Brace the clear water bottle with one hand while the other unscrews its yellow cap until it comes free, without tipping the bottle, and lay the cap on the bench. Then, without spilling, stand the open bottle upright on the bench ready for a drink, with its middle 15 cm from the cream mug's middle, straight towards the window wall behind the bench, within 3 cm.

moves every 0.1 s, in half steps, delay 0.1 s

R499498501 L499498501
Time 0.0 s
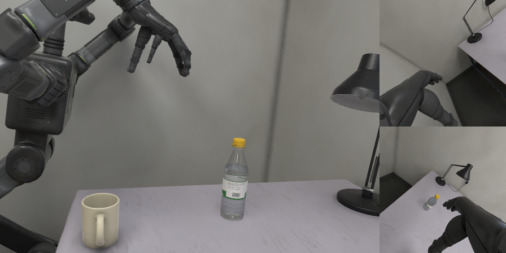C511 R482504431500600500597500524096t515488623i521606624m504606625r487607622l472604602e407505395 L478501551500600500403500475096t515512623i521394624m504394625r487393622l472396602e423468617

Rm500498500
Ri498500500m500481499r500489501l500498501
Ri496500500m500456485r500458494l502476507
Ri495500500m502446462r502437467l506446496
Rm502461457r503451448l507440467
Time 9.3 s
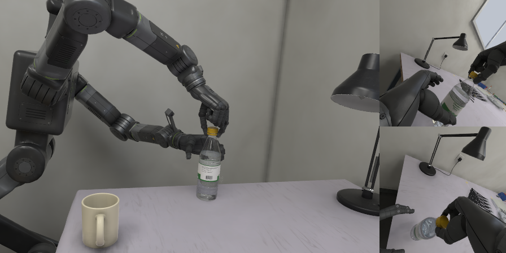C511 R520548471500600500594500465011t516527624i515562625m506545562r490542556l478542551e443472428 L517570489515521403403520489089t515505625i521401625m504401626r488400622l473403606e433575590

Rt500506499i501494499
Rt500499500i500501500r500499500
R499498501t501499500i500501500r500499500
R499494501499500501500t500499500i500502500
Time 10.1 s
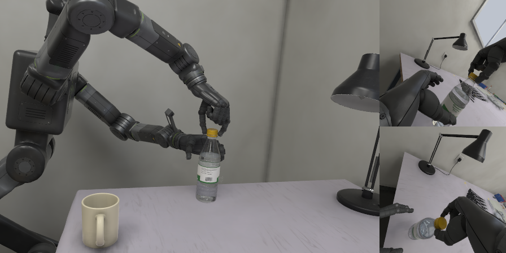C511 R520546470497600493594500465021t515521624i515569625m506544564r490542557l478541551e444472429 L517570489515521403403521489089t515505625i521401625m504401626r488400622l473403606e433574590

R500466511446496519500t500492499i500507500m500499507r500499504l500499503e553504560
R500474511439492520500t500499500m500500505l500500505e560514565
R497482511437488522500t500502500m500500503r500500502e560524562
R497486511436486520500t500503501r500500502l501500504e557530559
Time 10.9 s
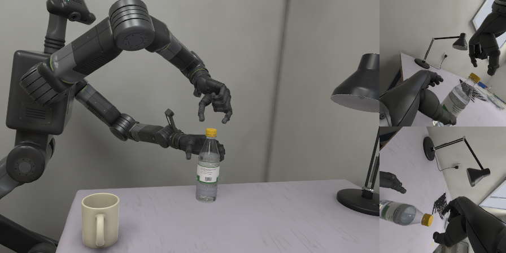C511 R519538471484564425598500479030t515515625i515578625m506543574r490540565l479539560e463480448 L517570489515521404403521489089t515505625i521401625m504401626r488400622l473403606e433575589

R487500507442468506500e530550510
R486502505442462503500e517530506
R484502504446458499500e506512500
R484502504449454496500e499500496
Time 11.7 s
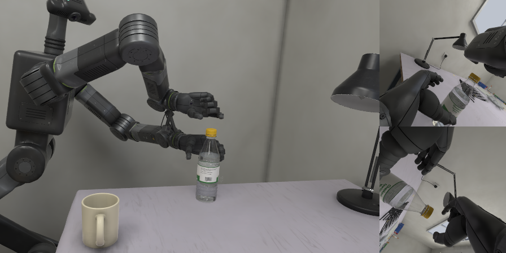C511 R517537472534502406594500534030t515515625i515578625m506543574r490540566l479539560e468488448 L517570489515521403403521489089t515505625i521401625m504401626r488400622l473403606e433575589

R487500496476440487500e469512425
R487502496480438486500e458526402
R489500497486442488500e448522403
R490498496490448490500
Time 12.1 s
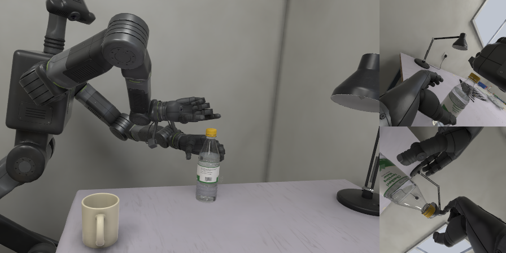C511 R516537471566485427574500567030t515515625i515578625m506543574r490540566l479539560e462490436 L517570489515521403403521489089t515505625i521401625m504401626r488400622l473403606e433575589

R493496498493460493500
R494496500497470494500
hold
hold
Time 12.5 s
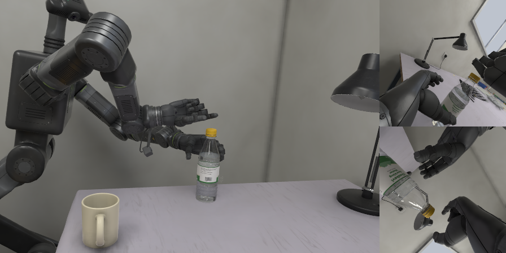C511 R516537472582479446555500583030t515515625i515578625m506543574r490540566l479539560e453492422 L517570489515521403403521489089t515505625i521401625m504401626r488400622l473403606e433575590

R499498501500498500500
hold
hold
hold
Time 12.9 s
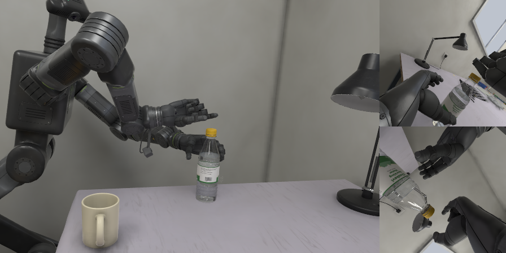C511 R516537472582479447554500584030t515515625i515578625m506543574r490540566l479539560e452492421 L517570489515521403403521489089t515505625i521401625m504401626r488400622l473403606e433575590

R499510504t500503499i500497500 L497500486
R498526507t500511498i500490499m500500499r500500498l500500498 L498504472t500498500i500503500m500502500r500503500l500502501
R501542507t500504500i500496500m500500501r499500500l500500499 L501506455t500496500i500505500m500504500r500505500
R503546506500502500500t500497501i500503501r500500501l500500501 L504508446t500496500i500505500m500504500r500505500l500503502
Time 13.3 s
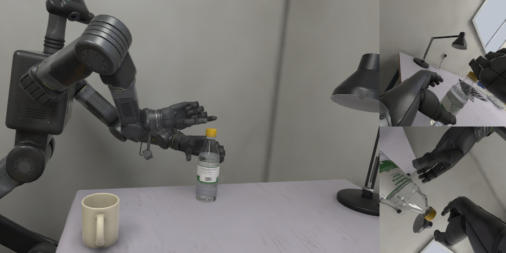C511 R516540472582479447554500584021t515522623i515572625m506543573r490540565l479539559e453493422 L517571485515521403403521489086t515504625i521403626m504402626r488402622l473404606e433575587

R510540502r500500501l500500501 L505504445t500496500i500504500m500505500r500505500l500507503
R514530495i500503500 L505504451t500497500i500505500m500505500r500505500l500512502
R517516492 L505500465t500497500i500505500m500505500r500505500l500508501
R514506492t500505500i500496500e500500500 L502500473t500497500i500505500m500505500r500505500l500504500
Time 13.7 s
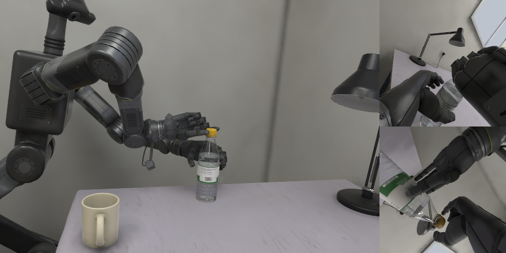C511 R518548472582479446555500584028t515517625i515577626m506543575r490540566l479539560e459498425 L518572475515521403403521489075t515499625i521410625m504409626r488409622l473415609e433574576

R509498494t500507500i500495500e499496501 Lt500497500i500505500m500505500r500505500l500505500
R506496497i500495500 Lt500497500i500505500m500505500r500505500
Rt500505500i500495500 L499496501t500497500i500499500m500505500r500505500l500505500
R500498500t500505500i500495500 Lt500497500i500499500m500505500r500505500l500505500
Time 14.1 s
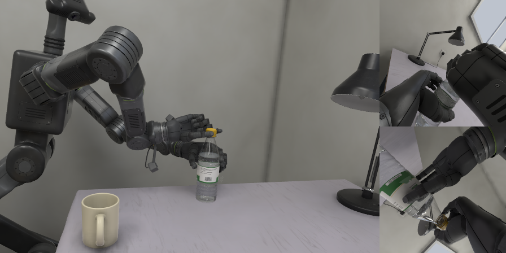C511 R520548471582479447555500584019t515523625i515572625m506543574r490540566l479539560e459498425 L519572473515521403403521489066t515495625i521415625m504415626r488415622l473421609e433573572

R500498500t500505500i500495500 Lt500497500m500505500r500505500l500505500
R501498499t500505500i500495500 L499498501t500497500m500505500r500505500l500505500
Rt500500499i500495500 Lt500501500m500501500r500502500l499500500
Ri500494500 L499500501t500482499i500510500m500505499l500493500
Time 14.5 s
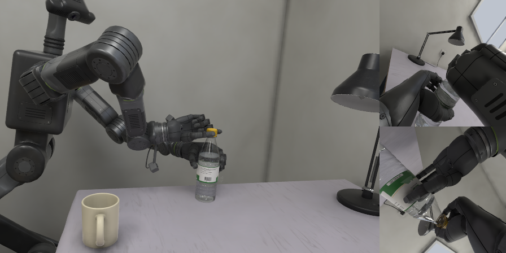C511 R521548470582479446555500584012t515527625i515565626m506543574r490540566l479539560e458498425 L519572473515521403403521489062t516493625i521413625m504419626r488422622l472426609e433573572

R500498500i500494500 L497502503t501462493i500520498m500510497
Ri500498500 L497504503t503449485i499527496m500515496
Rt502519495i503483493m500500498r500500499l500500499 Lt503453485
Rt504537486i507467483m500500497r500500497l501500497 L500502503t503452483i499532493m500521495r500504500l500504500
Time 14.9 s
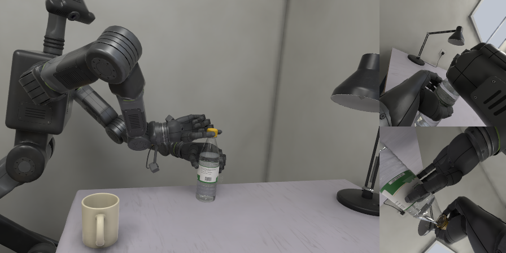C511 R521548470582479447555500584011t515526624i515562626m506543574r490540566l479539560e458498425 L518573473515521403403521489053t516486625i521415626m504419625r488421622l473419609e433573572

Rt506547475i510458472m500500497 Li500533493m500522494r500506500l500506500
Ri509461474m500500497r500500497l501501497 L501502501499500501500
Rm500500497r500500497 Li499530493r500506499
Rm500500497r500500497l500500498
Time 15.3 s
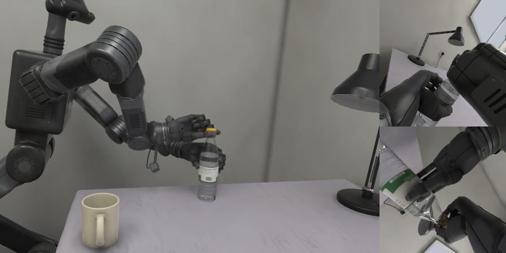C511 R521548470582479446555500584005t516531623i516557624m506546569r490540562l479540556e458498425 L519573473516520403403521489050t515485625i522418625m504422625r488425622l473425609e433574572

Rm500500497r500500497l500500498 L497502500501500501500t505453482m501519495r500506499
R496498501t506541477i509461474r500500497l500500498
hold
Rt506540478i509460474m500499498r500501498l500501498
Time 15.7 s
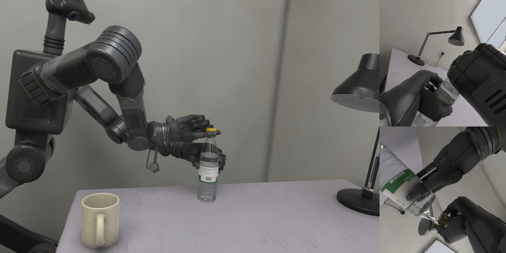C511 R521548470582479446555500584003t515533622i516558624m507546565r490540559l479540553e458498425 L518573473515520403403521489050t515485624i521418625m505422626r487426622l473425609e433574572

R497498503499494499500
R497498503499486499500
R499498501500474500500m500500499r499501499l500501499
R499496501500464500500
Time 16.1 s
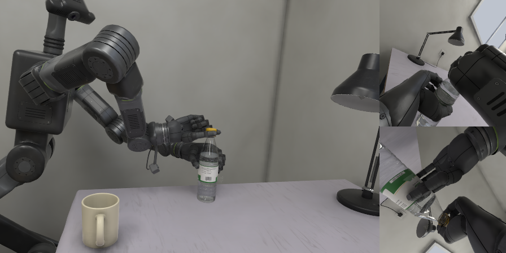C511 R522548470586479453548500588002t514534622i516558624m507546563r490541557l478541552e456497422 L518573473515520403403521489050t516485624i521418625m505422626r487426622l473425609e433574572

R499496501500458500500e450488457
R497496503500454500500t507538479r500502499
R499498504500454500500e457488470
R499498504500452500500t507539478i508464476
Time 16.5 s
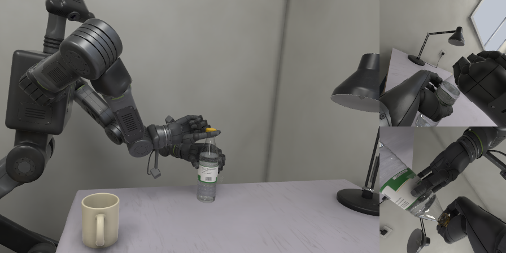C511 R522548471594479475526500597002t515534622i517555623m507547562r490542556l478542551e449496416 L518573473516520403403521488050t516486625i521419625m505423625r487427622l473425609e432574572

R499496504500452500500e472486485
R497496503501452501500
R496496504500452500500t506541477i507467478
R496498504500452500500e506488509 Lt503451482m499516496
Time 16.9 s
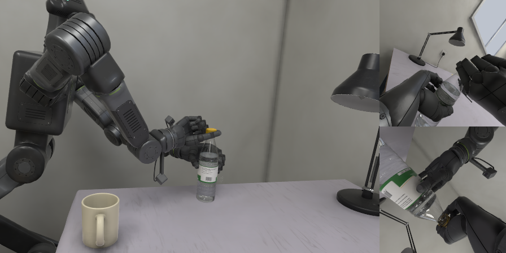C511 R523548472598479502498500600002t516532622i517552622m507548563r490543556l478542551e443494413 L519573473517520403403520487050t517487625i521420625m505424625r487428621l473425609e432575571

R496498504500450500500
R496498504499450501500
R494498503500450503500
R494498503500450503500
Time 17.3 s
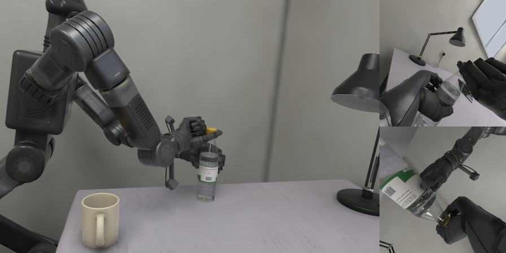C511 R522548473593478530470500595002t516532622i517552623m506548563r490543556l478542551e445492415 L519573473517520403403520487050t516487625i521420625m504424625r487428621l473425609e431575571

R494498503501450501500
R497498503500452500500
R497500503500454500500
R497500503500454500500
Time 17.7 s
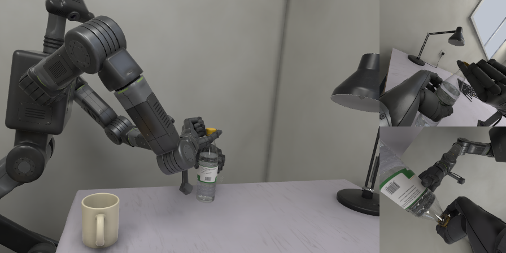C511 R522548474580479556442500582002t516532622i517552622m507547561r490543556l478542551e450493419 L518573473516520403403521489050t516487625i521420625m504423625r487427621l473425609e432574572

R496500501500464500500
R496500501500480500500t506541477i507469479
hold
L500502503
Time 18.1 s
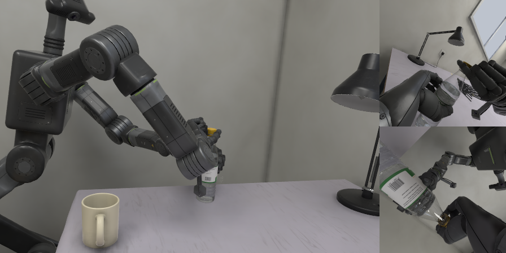C511 R521548475567479571427500568002t517532622i517552622m507547561r490543556l478542551e456497423 L518573472515520403403521489050t516487625i521420625m504424625r487427621l473425609e432574572

hold
Rt504532485i505476486m500499501 Lt502453484i499526495r501503499
R497500500t501512496i501491496m500500501 Lt501456486i499524496m501514496
R497498497t500499500i500501500 Lt501459487i499522496
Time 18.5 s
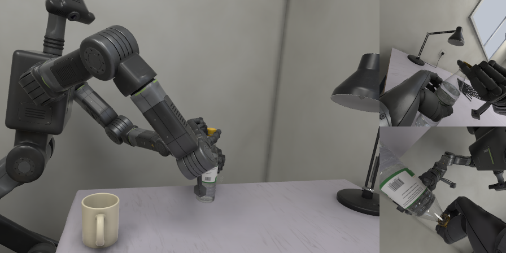C511 R521548475567479572427500568002t517532622i517552622m507547561r490543556l478542551e457497423 L518573472515520403403521489050t516487625i521419625m504423625r488427621l473425609e432574572

R496498496m500500501 Lt501461488m500513496
R497496494t500499500i500501500 Lt501462489i500521496
R494496494501514499500t501499500e489492491 Lt500463490m500513497r500503499
R493496496500528500500t500495500i499507500m500498503r500499502l500499501 Lt501464491i499520497
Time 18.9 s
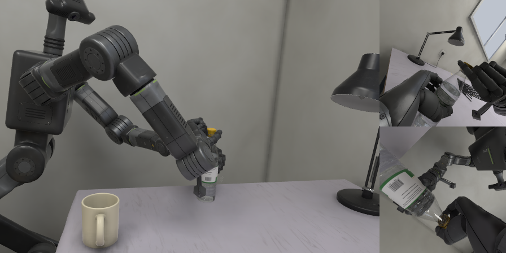C511 R521548474567479571427500568007t516529623i517556623m507547562r490543556l478542551e456497423 L518573473515520403403521489051t515487624i521419625m504423625r488427621l473425609e433574572

R489496497497546503500t500488501i499518501m500499504r500497503l500500503
R487496498496560507500t499485501i499525501m500499505r500498506l500499503 Lt501465491r501502500
R486494503494576514500t499491501i499515501m500499506r500499504l501498506e427454462
R486494505493586521500t499498501i499505501m500500506e427456468
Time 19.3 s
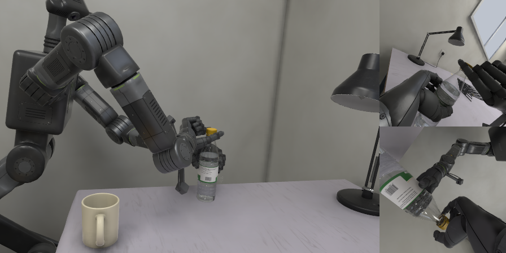C511 R520548472586482548452500588030t516516624i515577624m507545567r490540561l478541554e449491418 L519573473515520403403521489051t515487624i521419625m504422626r488426621l473425609e433574572

R486494508493580527500i500499501m500500505r500500502e430474465
R487494510495568530500m500499504r500500502l500500502e438498462
R490492510500560531500r500500502e465496481
R493492513502556534500r500500502e500462520
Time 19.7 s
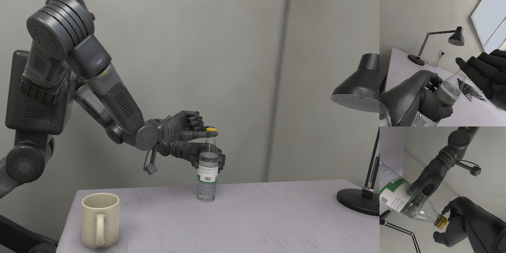C511 R519547472600499501499499600030t515516625i515578625m507544573r490540563l478539559e436486411 L518573473515520403403521489051t515487624i521419625m504422626r488426622l473425609e433574572

R496492513505556540500r500500502e526428561 Lt500466492i500520497
R498490510509556544500e533408591
R500490508516560548500r500500501e524400605
R503486506523562553500e508400615
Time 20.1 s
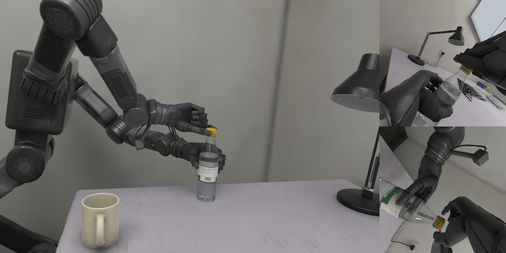C511 R518547472591524467534500594029t515516625i515578625m507543574r490540566l478539559e438476420 L519573473515520403403520489051t515487624i521419625m504423626r488426622l473425609e433574572

R504486507532562553500e494414606
R507484504536560549500e486444569
R506486503542562546500e490474532
R508486500550564543500e499500499
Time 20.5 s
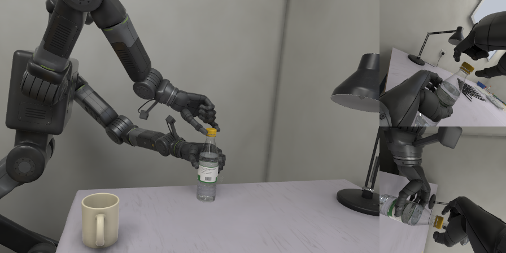C511 R518546472560558445567500574029t515516625i515578625m507543574r490540566l478539559e438460438 L519573473515520403403520489051t515487624i522419625m504422626r488426622l473425609e433574572

R508486500557568539500e510526468
R509490497562572535500e525558440
R506492494560574528500e532580427
R504494490561578519500e526572441
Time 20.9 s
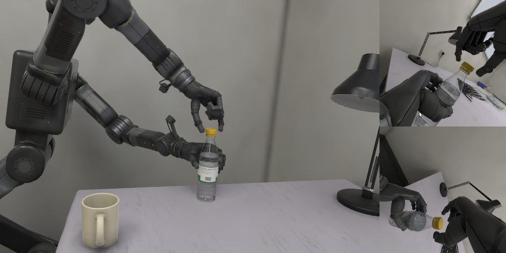C511 R519545473515590459595499532029t515516625i515578625m507543574r490540566l478539559e441468431 L519573473515520403403520489051t515487624i522419625m504422626r488426622l473425609e433574572

R502494490556582509500e516544468
R500496492551586501500
R500496494543584495500t500503500i500498500
R499496496531580492500t501513498i501488498m500500499r500500499l501500499e514502512 Lt502466492r500503499
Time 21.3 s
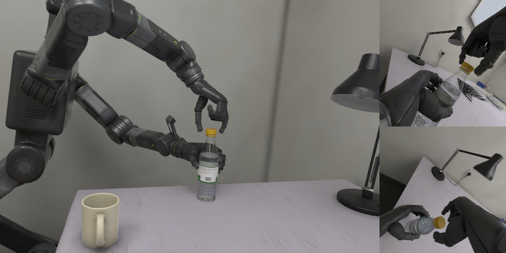C511 R518545472498599486599500485029t515516625i515578625m507543574r490540566l478539559e443473427 L519573473515520403403520489051t515487624i522419625m504422626r488426622l473425609e433574572

R497498497520572492500t500503500i500497500m499500500r500500501l501500500e521508513
R497500497511562495500t500498500i500502500
R499498499504544496500i499505501m500500501r500500501e522508514
R499498501501524499500
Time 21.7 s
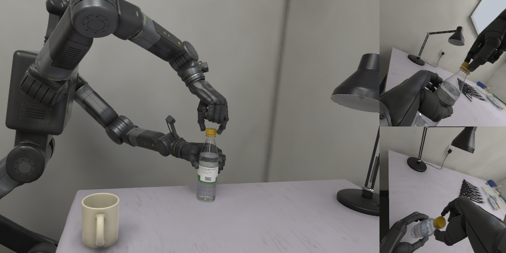C511 R519545472499600500583501444023t515520624i516574625m506543574r490540567l479539559e446474429 L519573473515520403403521489051t516487624i522419625m504423626r488426621l473425609e433574572

hold
Ri500499500
hold
Rt500501500i500498500
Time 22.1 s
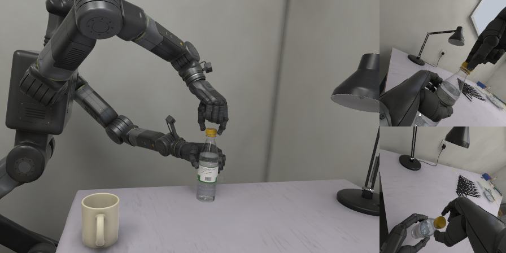C511 R519545472499600500579501438025t515519624i515576626m506543574r490540567l479539559e448475430 L519573473515520403403521489052t516487624i522419625m504423626r488426621l473425609e433574572

R499496499499502499500t500505499i500495499r500500499
R500498494499504499500t500501500i500498500
Rt500504500i500495500
R499498499500502500500
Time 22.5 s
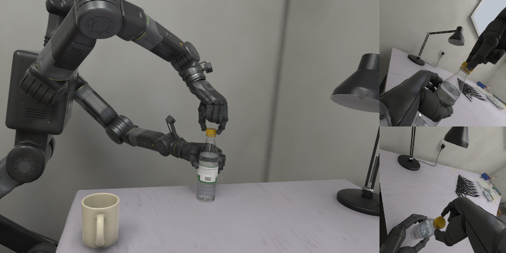C511 R519545471500600500578500437022t515521624i515572625m506543574r490540566l479539559e448474430 L519573473515520403403521489052t516487624i522419625m504423626r488426621l473425609e433574572

Rt500504500i500495500
Rt500503500i500495500
Rt500499500i500495500
Rt500505499i501494498m500500499
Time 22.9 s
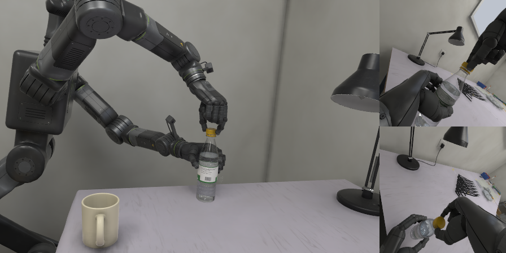C511 R519545471500600500577500437016t515524624i515568626m506543574r490540566l479539559e448474430 L519573473515520403403521489052t516487624i522419625m504423626r488426621l473425609e433574572

Rt501513497i502488496m500500497r500500497l500500498
R499498501500498500500t501520495i502483495
R499496501500476500500i502484495m500500497r500500497l500500497
R499496501500446500500i502483495m500500497r500500497
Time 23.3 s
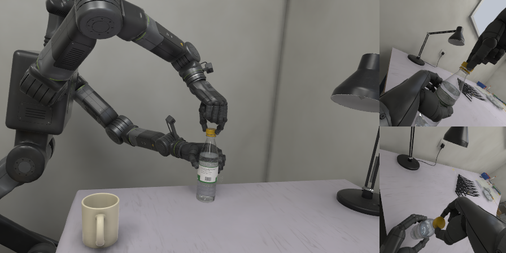C511 R519545471500600500578500437014t515525624i515566625m507544571r490540563l479539557e448474430 L519573473515520403403521489052t516487624i522419625m504423626r488426621l473425609e433574572

R497496500500414500500i503483495m500500497r500500497l501500498
R497496500501392499500t501515496i503485496m500500497r500500497l501501498
R496496501501388499500t500507498i501493498m500500497r500500497l500501498
R497496503501392499500t500509498i501491498m500500497l500500498
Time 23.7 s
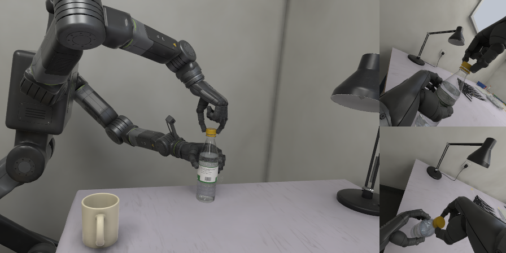C511 R519545471499600500599501488014t516526624i515566625m507544568r490540560l479540554e442481419 L518573473515520403403521489052t516487624i522419625m504423626r488426621l473425609e433574572

R499496504499398499500t500507499i501492498m500500497r500501498l500500498
R500496503499402499500m500500497l500501498e495560469
R499496501500402500500m500501498
R497498500500402500500r499501499
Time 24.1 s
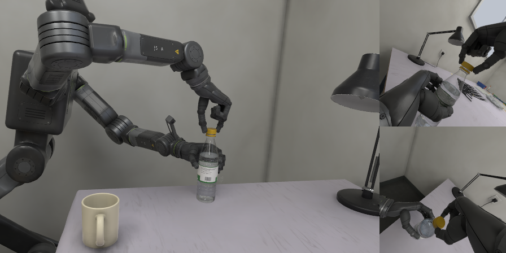C511 R519545471500600500587500550015t516525624i515567625m507544564r491541557l479541552e438493409 L518573473515520403403521489052t516487624i522419625m504423626r488426621l473425609e433574572

R497496500500398500500
R496496501501398499500
R496496501501400499500r500502499
R497498503501410499500t500506499i501493499r500501499
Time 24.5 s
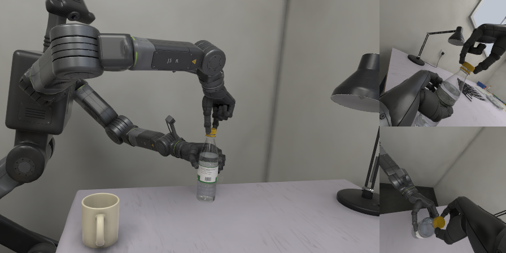C511 R519545471500600500539500592015t516525624i515567625m507545563r490542557l478541552e443498411 L518573473515520403403521489052t516487624i522419625m504423626r488426621l473425609e433574572

R497498503500442500500t500502500i500498500
R497498503500478500500t500499500i500501500r500499501
R497498500500522500500t500499500
R496498499499552499500t500498500i501501500e468508470
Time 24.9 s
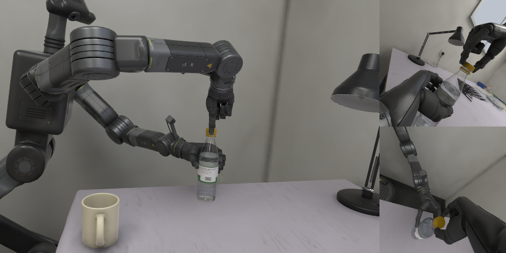C511 R519545471500600500509500600017t516524625i515569626m507545563r490542557l478541551e450498416 L519573473515520403403521489052t516487624i522419625m504423626r488426621l473425609e433574572

R496498499499578499500t500497500i500502500
R497496500500592500500t500495500i500505500m500500502r500500501l500499501
R499496501500598500500m500499506r500498503l500499504e454482475
R499496504500598500500t499498500m500498507r500499506l500499503
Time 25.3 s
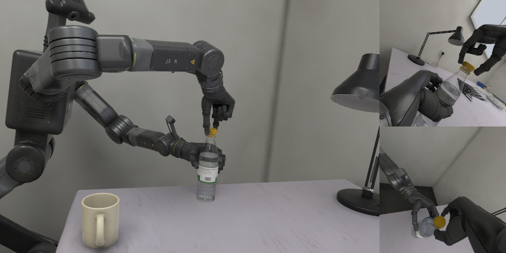C511 R519545470500600500556500583023t516520625i515573626m507544564r490541558l478541552e443499410 L518573473515520403403521489051t516487624i522419625m504423626r488426621l473425609e433574572

R499496504500596500500m500499507l501499505
R499496504501596499500m500500505r500499503l501499504
R499496501501594499500r500500502l501499504
R499498501499596499500r500500502l500500502
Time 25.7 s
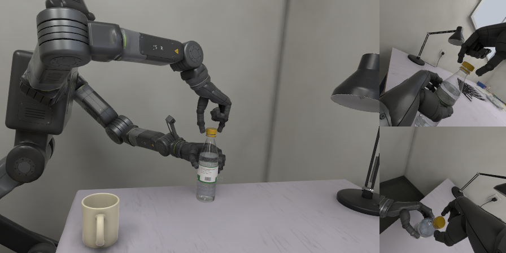C511 R519545471500600500593500536024t515519625i515574626m507543573r490540564l479539558e437492410 L518573473515520403403521489051t516487624i522419625m504423626r488426621l473425609e433574572

R499498501500604500500
R499498501500612500500m499500501r500500501
R499496501500610500500r500500501e545438587
R500496503499600499500e551468576
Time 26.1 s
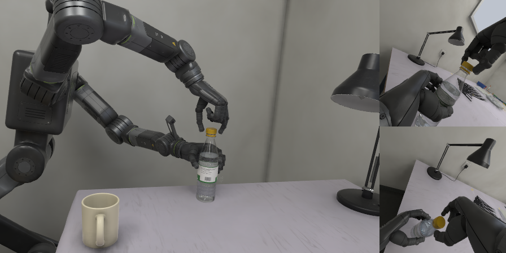C511 R519545471500600500595500470024t515519625i515574626m506543574r490540565l479539560e441478420 L518573473515520403403521489052t516487624i522419625m504423626r488426621l473425609e433574572

R500496503500566500500
R499500501500532500500
hold
Rt500503500i500497500
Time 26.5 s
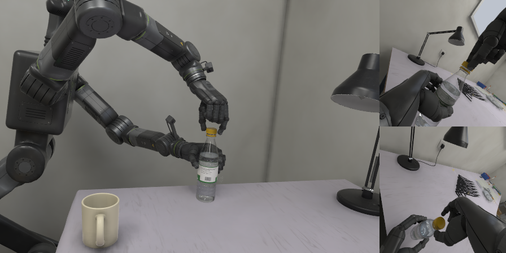C511 R519545471500600500577500437024t515519625i515574626m506543574r490540566l479539560e448474430 L519573473515520403403521489052t516487624i522419625m504423626r488426621l473425609e433574572

R497496503500500500500t500506500i500494500
hold
Rt500505500i500494500 Lt500466491i498520496r500502500
Rt500505500i500494500
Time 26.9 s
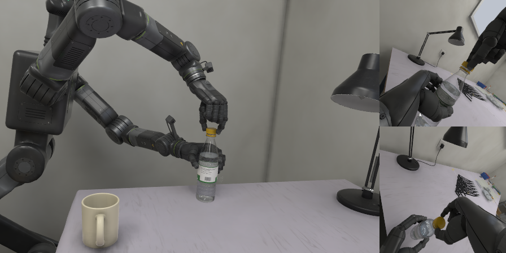C511 R519545471500600500577500437017t515524625i515569626m506543574r490540566l479539560e448474431 L518573473515520403403521489052t516487624i521419625m504423626r488426621l473425609e433574572

Rt500501500i500498500
Rt501507498i501493498m500500499r500500499l500500499
Rt501514496i502486496m501500497r500500497l500500497
R497498500500498500500t501519494i502481494l501500497
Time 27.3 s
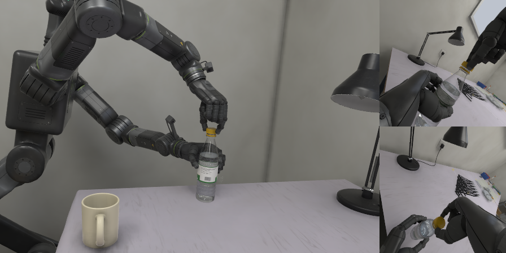C511 R519545471500600500577500437015t515525624i516567626m506543574r490540565l478539559e448474431 L518573473515520403403521489051t516487624i520419625m504423626r488426621l473425609e433574572

R497498500500476500500m500500497r500500497
R499496501500446500500t501519495i502481494m500500497r500500497l501501498
R497496500500414500500i503481494m500500497r500500497l501501498
R497496500500394500500m500500497r500500497l500500498e455572407
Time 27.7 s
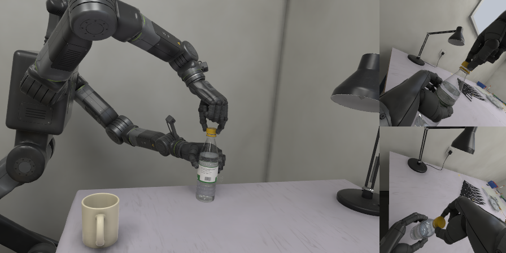C511 R519545471500600500589500454013t516527624i515567625m507543569r490540561l479540556e446476427 L519573473515520403403521489051t516487624i520419625m504423626r488426621l473425609e433574572

R497496500501388499500m500500497r500500497l500500498
R499496501501392499500
R499496501501398499500m500500497r500501498l500501498 Lt499466492i500519497m501513496
R497496503500402500500
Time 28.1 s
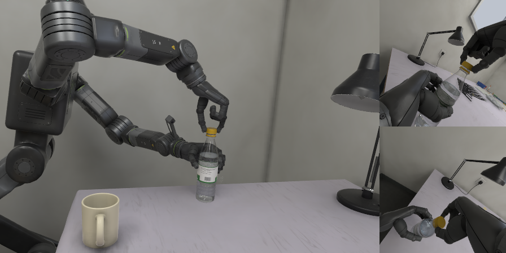C511 R519545471500600500598500522013t516527624i515567625m507543566r490540558l479540553e439489412 L518573472515521403403521489051t516487624i520419625m504423626r488426621l473425609e433574572

R499496501500402500500e509552483
R499496501500402500500t500518495m500501499r499501499l500501499
R499496499500400500500
R497496500499398499500
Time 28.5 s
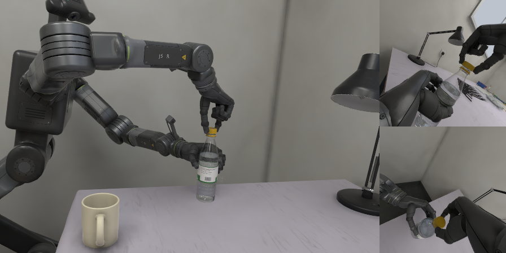C511 R519545471499600500567500574013t516527624i515567625m507544564r490541557l478541552e439497409 L519573472515520403403520489051t516487624i521419625m505423625r488426621l473425609e433574572

R497496503501400499500m500501499r500502499
R497496503501408499500
R497494503500438500500
R499492501
